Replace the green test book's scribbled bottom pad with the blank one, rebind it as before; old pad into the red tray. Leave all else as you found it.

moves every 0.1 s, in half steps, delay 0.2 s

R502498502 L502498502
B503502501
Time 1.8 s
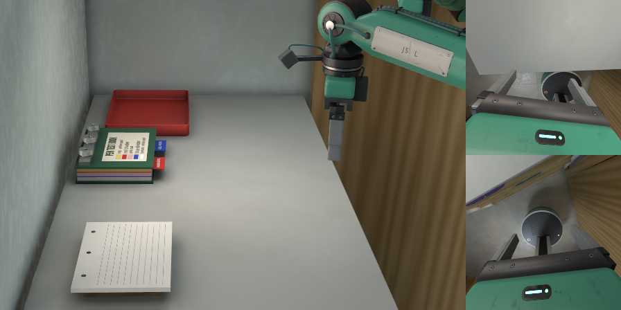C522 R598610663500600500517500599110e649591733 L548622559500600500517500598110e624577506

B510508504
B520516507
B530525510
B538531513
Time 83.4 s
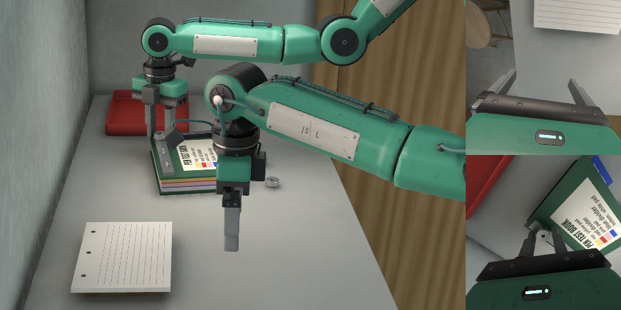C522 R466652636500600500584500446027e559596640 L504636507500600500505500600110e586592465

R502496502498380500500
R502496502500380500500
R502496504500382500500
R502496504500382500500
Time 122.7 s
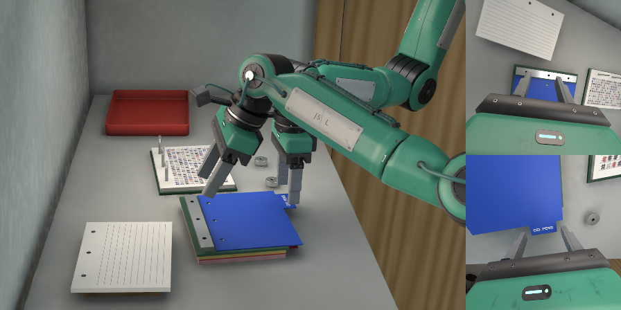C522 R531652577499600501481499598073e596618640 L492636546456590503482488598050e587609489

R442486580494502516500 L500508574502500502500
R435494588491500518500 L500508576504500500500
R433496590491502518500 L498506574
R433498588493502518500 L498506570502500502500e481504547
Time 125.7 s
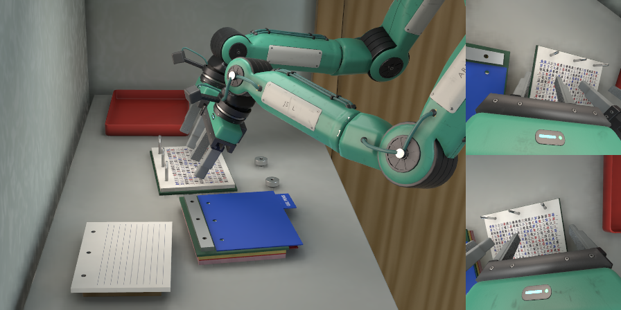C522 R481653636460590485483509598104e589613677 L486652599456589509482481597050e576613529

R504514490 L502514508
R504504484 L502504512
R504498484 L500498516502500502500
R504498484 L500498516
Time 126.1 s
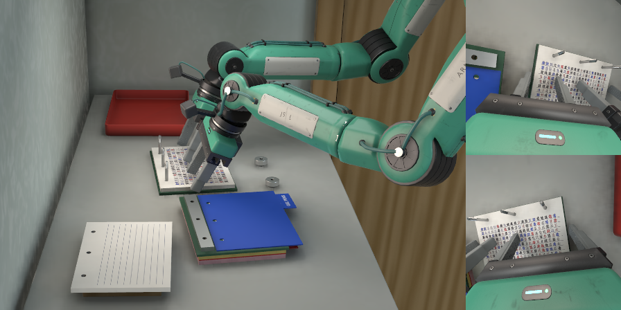C522 R479660635459590485483509598104e589614675 L485660600456589509482481597050e577613531

R505498482
hold
hold
R504480484 L502480514
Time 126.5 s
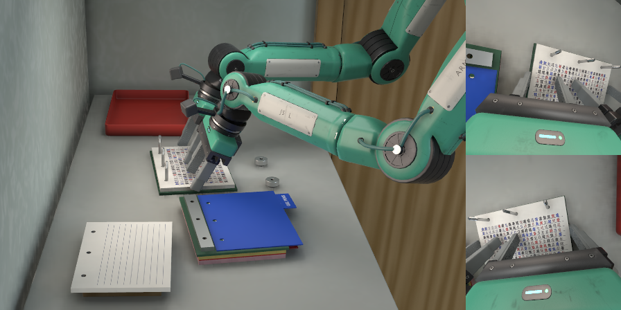C522 R479660634459590487483507598106e589614674 L484660601455589508482482597052e576613533

R504462484 L502464514e488494498
R504450484 L500450514
R507448482 L502444514
R505448482 L502442514
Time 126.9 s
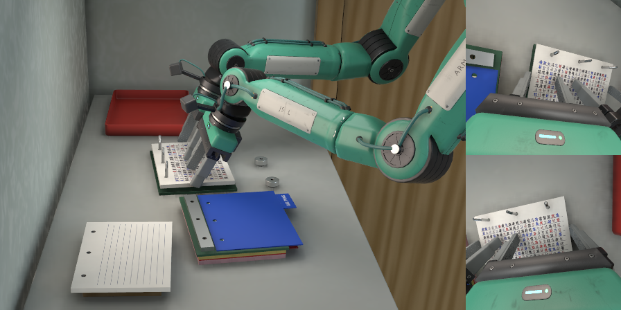C522 R479657634459590487483507598106e588614675 L484657601455589507482483597052e575612532

R504448484 L502444514
R502452484 L502450514
R503460482 L502458514
R505474482 L502472514
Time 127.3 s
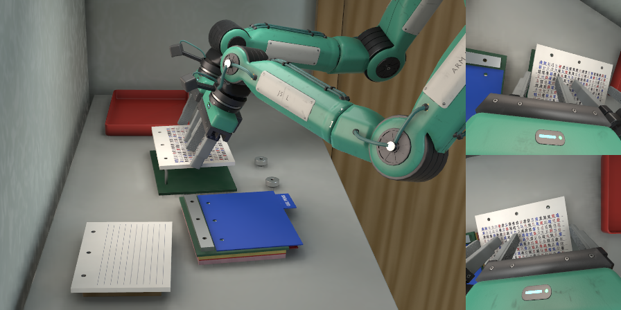C522 R480647634459590487483506598106e587613676 L484647601455589507482483597052e573611531

hold
L502490514
hold
B500499499
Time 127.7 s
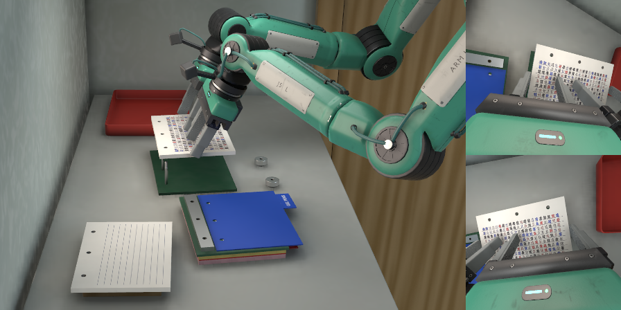C522 R479642634459590487483506598106e586612676 L484642601455589507482483597052e572611532

B502493490
B505483473
B508472456
B510464445
B510462442
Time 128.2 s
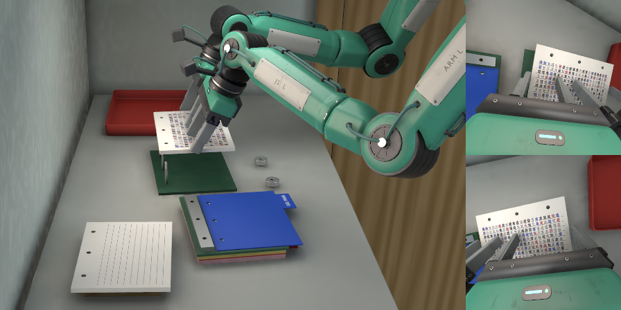C522 R480641641458590489487506599106e588612682 L484642609456589510485482597052e569611538

B509466447
B507474459
B504486476
hold
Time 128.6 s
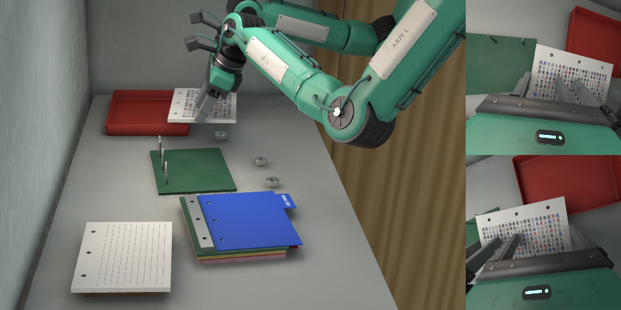C522 R488642687457590495504507600106e601612706 L486642654458589516502484599052e558611567

hold
L504494508506502500500
hold
hold
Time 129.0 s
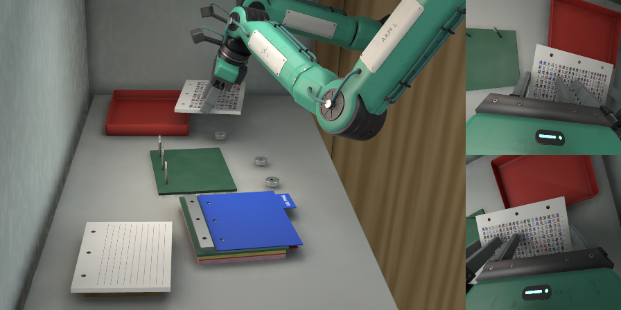C522 R491642695457590498508506599106e605612710 L488642662459589518506483598052e557611573

R502498488
hold
hold
hold
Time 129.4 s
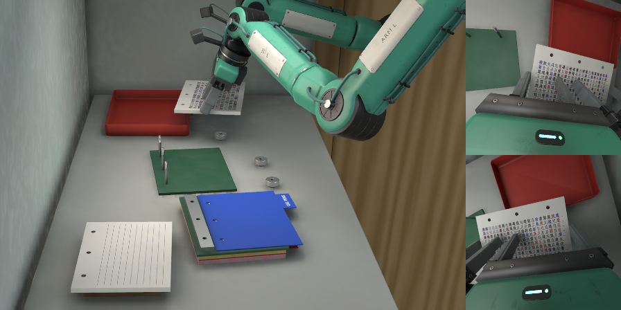C522 R491642695457590497508507599106e605612711 L488642663459589517506484598052e557611574

hold
Le470484487
Le441468472
Le431460468
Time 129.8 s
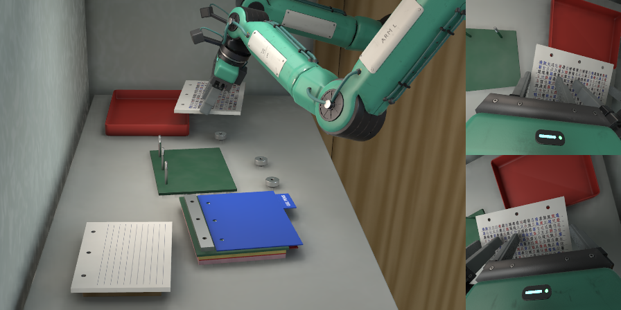C522 R491642695457590498508506599106e605612711 L488642662459589518506483598052e557611574

Le433454472
Le435450476
Le437446480
L508494512e438442486
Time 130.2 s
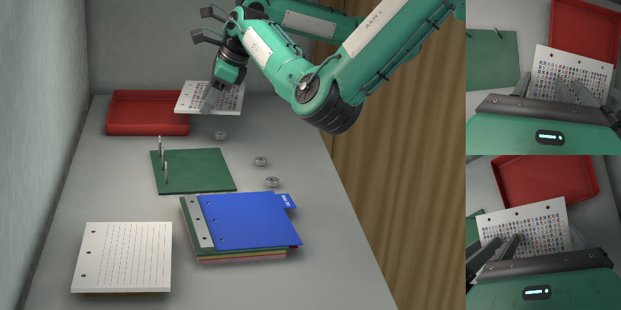C522 R491642695457590498508506599106e605612711 L488642663458589517506483598052e543603566

Le442440490
L506494510e462458497
Le484482502
hold
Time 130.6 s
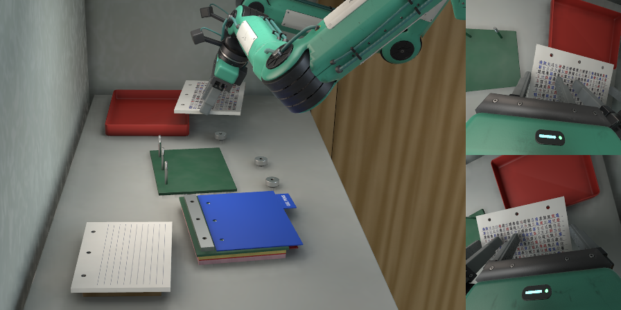C522 R491642695457590497508506599106e605612711 L488642663458589518506483598052e530591562

hold
hold
R480480495494496502500 L487478524506500500500
R460464509494494502500 L469460537506498500500
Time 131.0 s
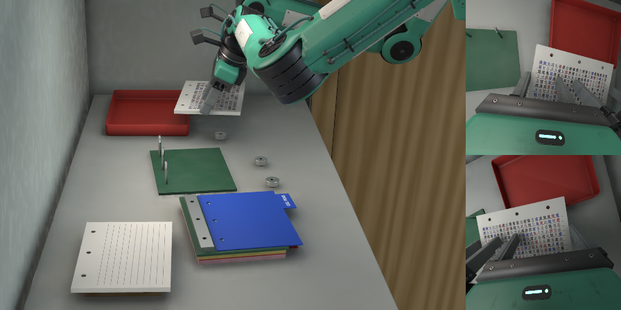C522 R491642695457590497508507599106e605612711 L488642663458589518506483598052e528588562

R439448520494492500500 L453444549504496500500
R429440528494490500500 L442436554504494500500
R425434530494490502500 L438432558506492500500
R425434528496490502500 L438432556506492502500e482450571
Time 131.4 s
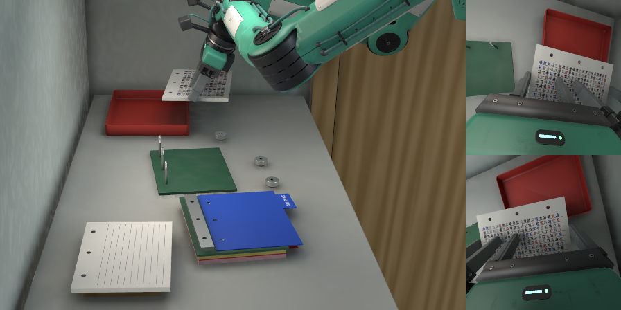C522 R481634701457590495504507600106e597608713 L479634668458589516503484599052e526585568

R425432526496490502500 L438430556504494502500e484444574
R429434526494490502500 L442432554504494502500e488444576
R441446518494490502500 L455442549506494502500
R456458509 L467454539
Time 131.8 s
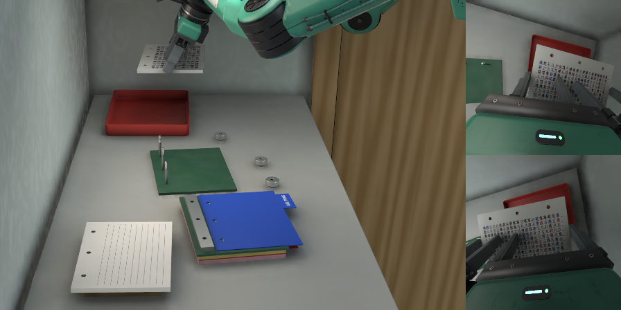C522 R465621710458590492498508600106e581595716 L464622678456589513496484599052e521574582

R478474495496496502500 L485472526506500500500
R492486486 L500482516
hold
hold
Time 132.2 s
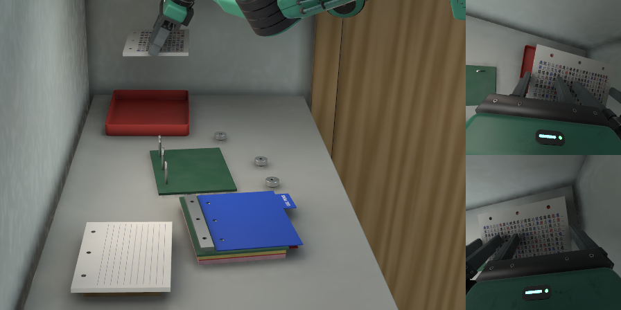C522 R457615715457590490494508600106e572586717 L457615683456589511493484599052e520567591

hold
R503498482 L506496512
R503506482e494506492 L506502512e504508508
R503518482e492520492 L506514512e504522508
R501532480e492534492 L506530510e504536508
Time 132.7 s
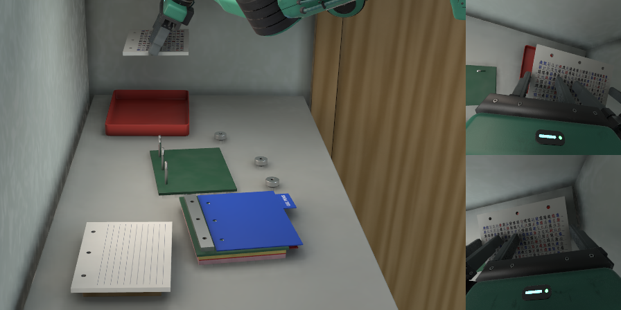C522 R457615715457590491495508600106e572586717 L457615683456589511493484599052e520567591

R501544480e492540492 L506542512e504544508
R501550482e494542492 L506548512e506546508
R501546482e494540492 L506542512e506544508
R503540482e494538492 L508534512e504542508
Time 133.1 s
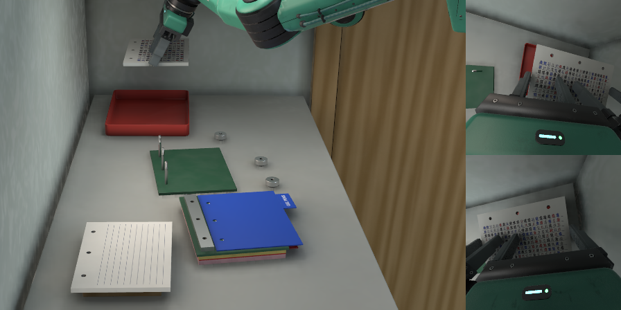C522 R457622715457590491495508600106e572593717 L457623683456589511493484599052e520574591

R503536480e492538492 L508530510e504540508
R503536480e492538492 L508534510e504540508
R501536482e492538492 L506536512e504540508
R501538482e492538494 L506536512e504542508
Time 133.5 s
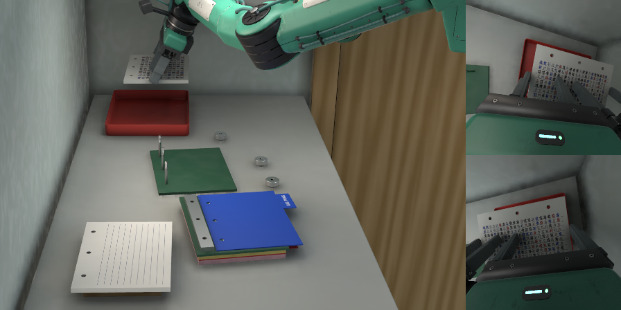C522 R457633715457590491495508600106e572602717 L457632683456589511493484599052e521583591

R501536482e492538494 L506532512e502540508
R501532482e492538494 L508528512e502540506
R501520482e492530494 L506516512e500532506
hold
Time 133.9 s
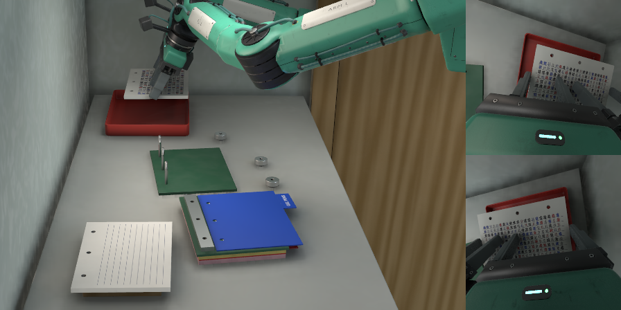C522 R457642715457590491495508600106e572611717 L457642683456589511493484599052e521593591

hold
hold
hold
hold
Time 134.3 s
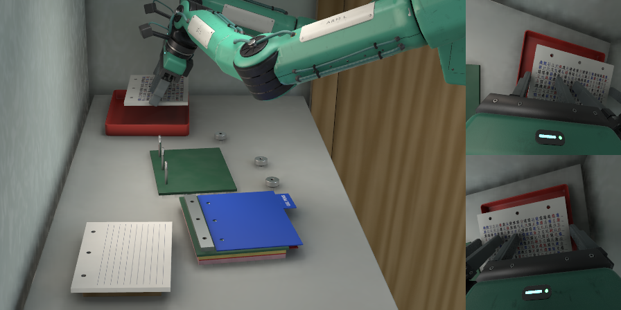C522 R457645715457590491495508600106e572616717 L457645683456589511493484599052e520597591

R489512478494496502500 L496508508504500502500
R479526475 L486522506504498502500
R479538475494494502500 L486534506
R485544478 L494540508506500502500
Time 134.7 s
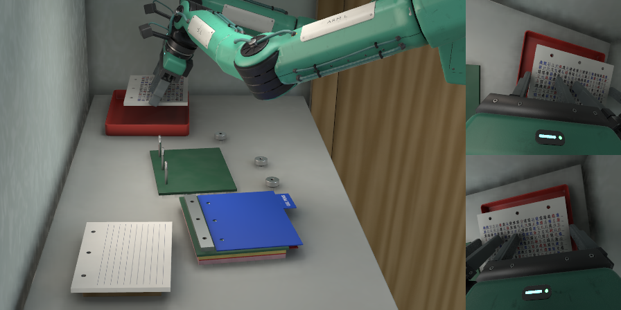C522 R456646715457590490494508599106e571615716 L457646682455589511493485599052e520597592

R493544480 L502540510
R501536482494498500500 L504532512
R503526482 L506524512
R503520482 L508518512
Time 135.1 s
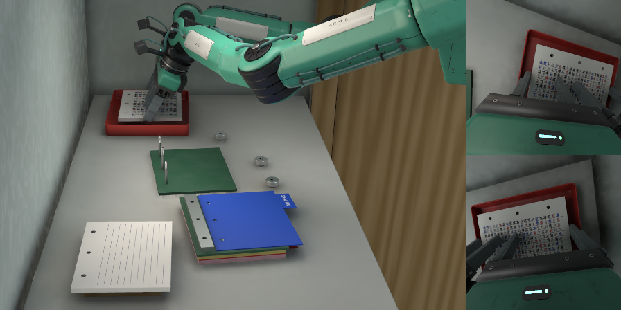C522 R452655714456589489492509599106e569615713 L454654681455589509491485598052e523599594

R501510482 L508506514
hold
hold
R500494492 L506490502
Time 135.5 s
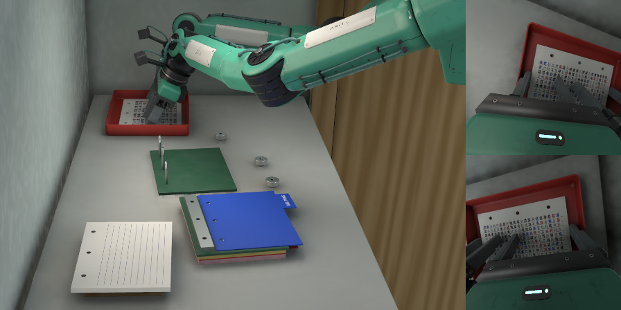C522 R452661714457589488492509599106e569616712 L453660681454589509491485598052e524601595

R500490502 L506486494
R502476502 L504476494
R502460502 L502460494502500500500
R502456500 L502444498e484474496
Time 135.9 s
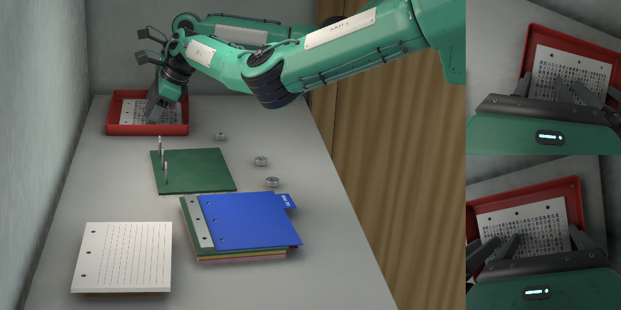C522 R452661714457589487492510599104e569615713 L454660681454588510492484598050e524602593

R502456500 L502436498
R502450498 L502436496
R502444498 L502442496
R502448498 L502464498
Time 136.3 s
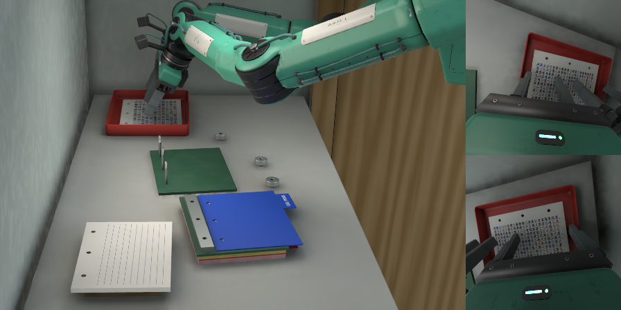C522 R452652714457589486491511599104e569613714 L454649680454588512492483598050e520598590

R502462498
R502480498
hold
hold
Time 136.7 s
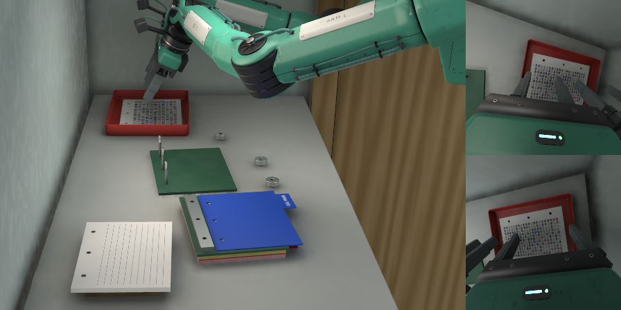C522 R452642714457589486491511599104e567611716 L454641680454588512492483598050e519595589

hold
hold
L504496498
R504496500
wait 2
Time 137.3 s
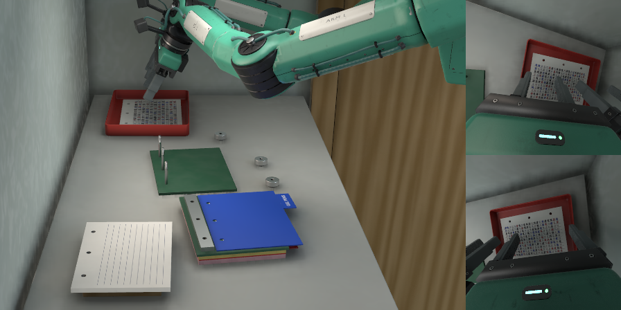C522 R452641714457589486491511599104e567611716 L454641680454588512492483598050e519595589

hold
B499503502
B496513509
B491526519
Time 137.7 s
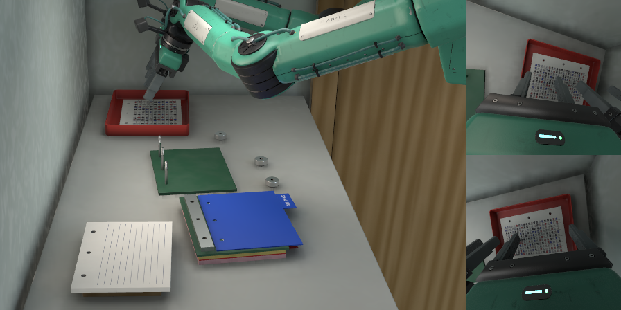C522 R452641715457589486491512599104e567611716 L454641680454588512492483598050e519595589

R500494486 B487538528
B483548536
B481554540
B480556542
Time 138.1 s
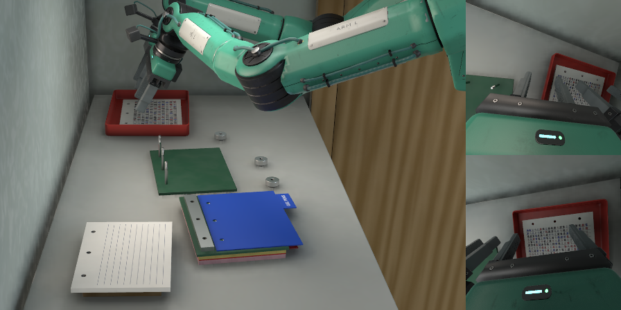C522 R446641689458589483485512598104e563611701 L451641655454588508485483597050e521596572

B481555541
B482550538
B485541532
B489531525
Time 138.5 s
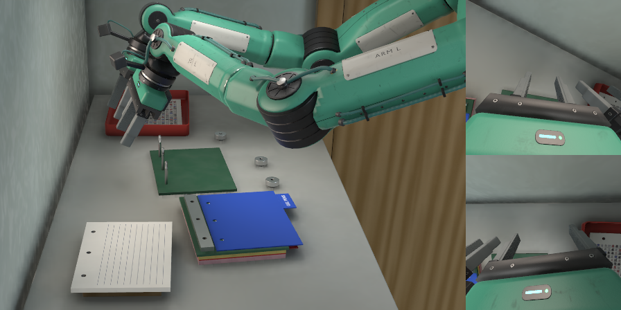C522 R441641643460589479474511596104e554611665 L449641610453588503475483595050e529595532

B494519514
hold
hold
hold
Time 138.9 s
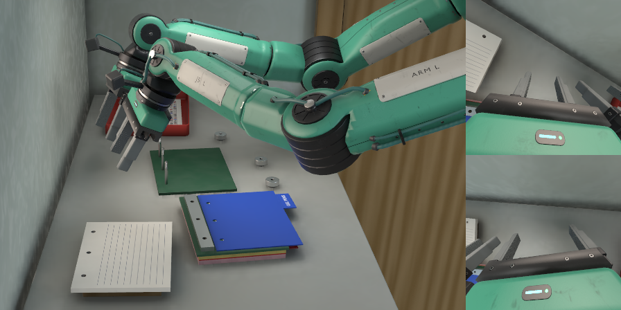C522 R440641612462589476467511594104e551611644 L451641580453588500468482593050e536595509

hold
hold
hold
hold
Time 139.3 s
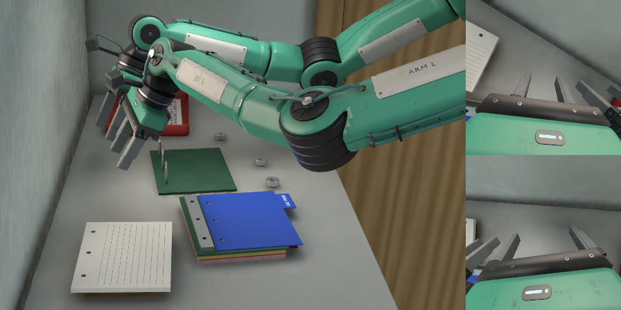C522 R440641614462589475467512594104e551611644 L451641582453588500468483593050e536595509

hold
hold
hold
Re494492504
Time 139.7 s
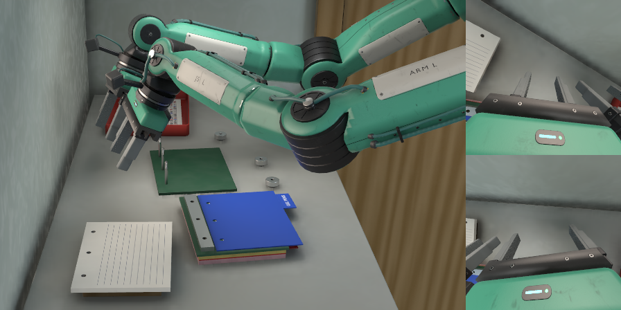C522 R440641614462589476467511594104e551611644 L451641581453588500468483593050e536595509

Re493482522
R502496500e491472538
Re489466542
R502496500e489464538
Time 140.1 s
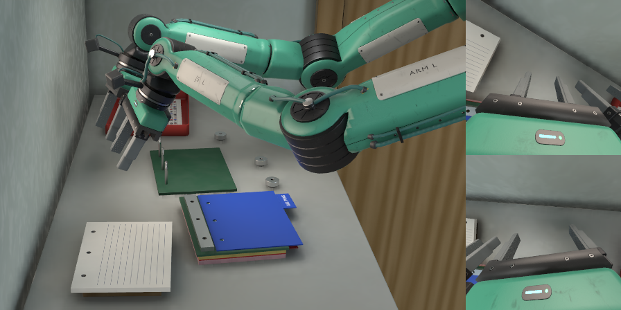C522 R440641614462589476467511594104e551610646 L451641581453588500468483593050e536595509

Re489462534
Re489460532
R502496498e487458528
Re487456524
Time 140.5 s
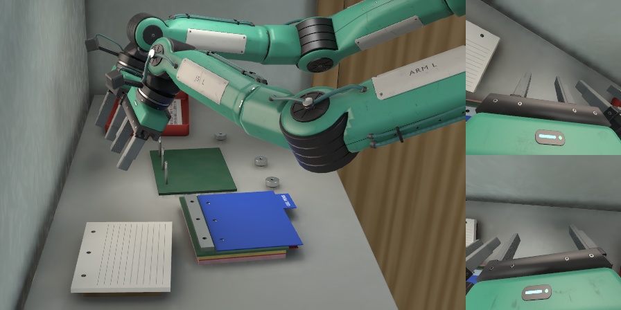C522 R440641614462589476467511594104e550603656 L451641581453588500468483593050e536595509

Re487454522
Re490464514
hold
hold
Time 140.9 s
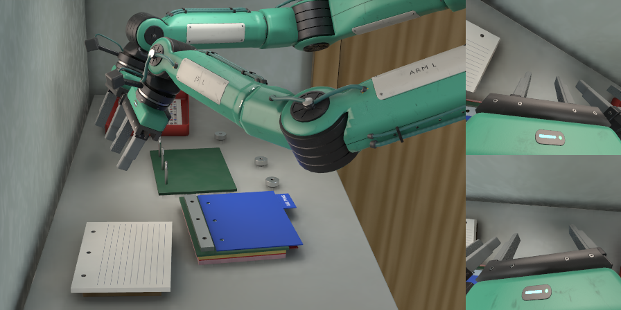C522 R440641614462589476467511594104e548594663 L451641581453588500468483593050e536595509

hold
R511498474500504500474 L507498470500504500528
R520498447500506500500 L512500440500506500500
R527498415500510500500 L517502408498510498500
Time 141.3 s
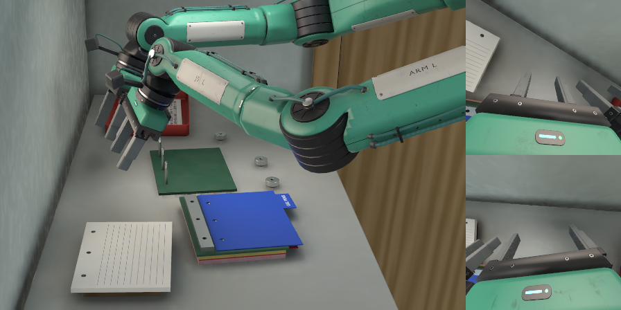C522 R440641614462589476467512594104e547592664 L451641581453588500468483593051e536595509

R531500399500512500500 L519502391498512498500e513512396
R535502391500512498500 L522504383498512498500e519508389
R535500391500514498500 L522502383498514498500e525508393
R535502391500514500500 L522504383498514498500e529504395
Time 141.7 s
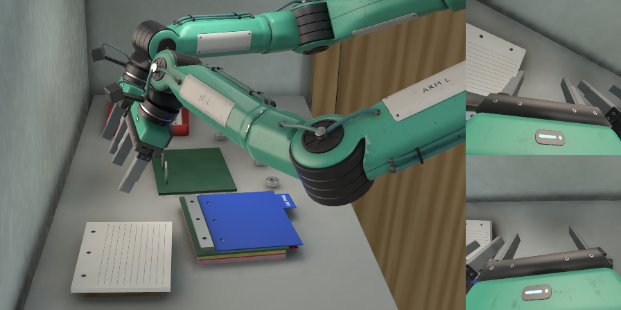C522 R446642595460589479475512596098e546594659 L454641560453588503475484596078e538599490

R535500393500514500500 L520502385498514498500
R535502393500514498500e484502427 L522502385498514496500
R535502393500514498500 L522502385498512496500
R535502395500512500500 L520502385498512498500
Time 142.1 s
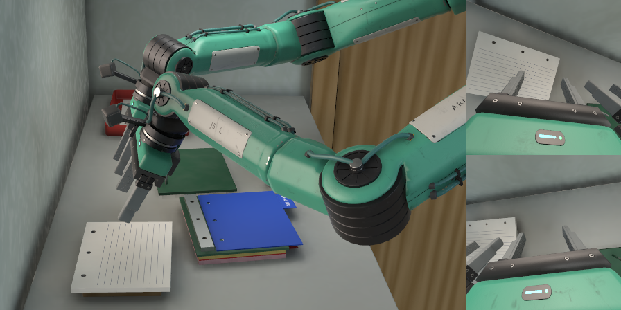C522 R454643571459590483486512598078e544597647 L459642535455589506486486598078e545600466

R533504401500510500500 L521506393498512498500
R526508421 L517508414
R520510447500502500500 L512510440
R511506478 L505506474
